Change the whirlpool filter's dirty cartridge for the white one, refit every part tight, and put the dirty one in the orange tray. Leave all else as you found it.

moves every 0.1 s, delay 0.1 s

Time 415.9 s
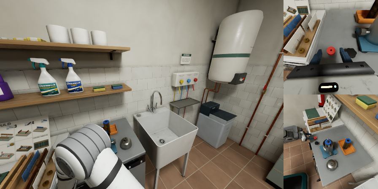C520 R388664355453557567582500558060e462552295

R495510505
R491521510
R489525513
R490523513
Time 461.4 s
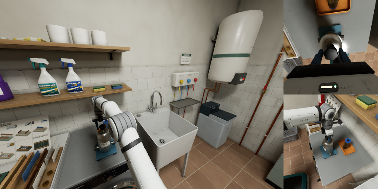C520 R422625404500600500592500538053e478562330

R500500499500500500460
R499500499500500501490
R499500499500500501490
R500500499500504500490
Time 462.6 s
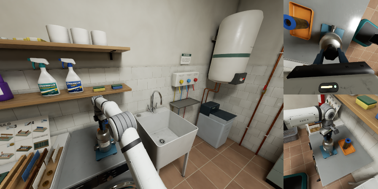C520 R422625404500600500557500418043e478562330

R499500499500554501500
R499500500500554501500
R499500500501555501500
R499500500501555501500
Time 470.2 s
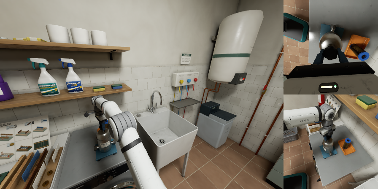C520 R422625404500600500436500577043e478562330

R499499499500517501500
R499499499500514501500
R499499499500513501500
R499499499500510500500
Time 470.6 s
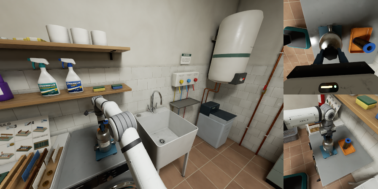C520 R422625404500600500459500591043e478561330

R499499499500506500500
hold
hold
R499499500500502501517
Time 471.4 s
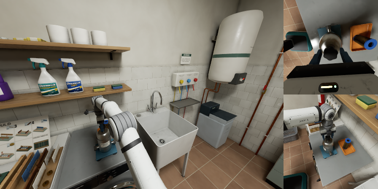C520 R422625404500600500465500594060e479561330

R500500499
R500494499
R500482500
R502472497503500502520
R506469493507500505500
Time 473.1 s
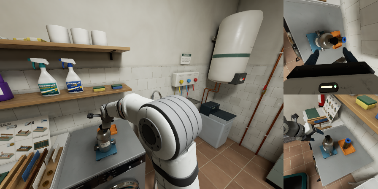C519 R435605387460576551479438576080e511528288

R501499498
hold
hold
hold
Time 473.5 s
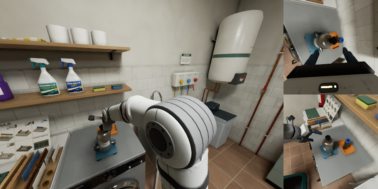C520 R436605386458572555482434573080e513528285

hold
hold
hold
hold
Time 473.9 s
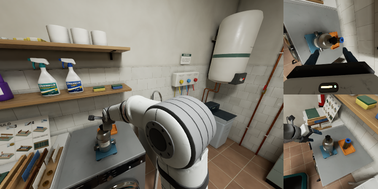C520 R436605386458572555482434573080e513528285

hold
hold
hold
hold
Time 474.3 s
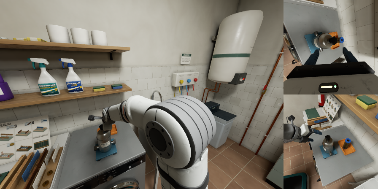C520 R436605386458572555482434573080e513528285

done
